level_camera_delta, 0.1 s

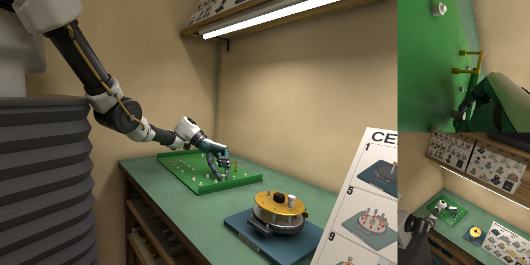R 95 294 752, 21 72 -66, 95 0 30, 2, tips 15 35 124, 16 59 126, 7 44 67, -10 41 60, -21 40 54. Base. Camera 323, 1 19 98, 100 -4 0

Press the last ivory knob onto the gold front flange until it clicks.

R500502500500500500498t501504499i500496499m500500500r499500500l500500501 B500500500
